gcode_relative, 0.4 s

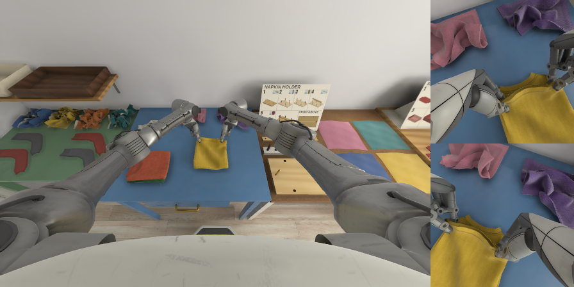R 666 -39 824, -65 30 -70, 73 0 -68, 0, tips 17 39 136, 18 55 136, 7 48 68, -11 47 60. L 665 99 824, -65 -31 -69, -73 0 69, 0, tips 17 -42 135, 19 -58 137, 7 -48 68, -11 -47 60. Base. Head 0 54. Camera 131 0 1529, 58 0 -81, 0 -100 0

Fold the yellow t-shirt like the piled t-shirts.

T1 G91 G1 X11.8 Y0.7 Z-3.5 A0.0 B-0.9 C0.0 S0.0
T1 M100 (thumb) 0.0 0.0 -0.1
T2 G91 G1 X3.2 Y1.8 Z-2.3 A0.0 B-1.0 C0.5 S0.6
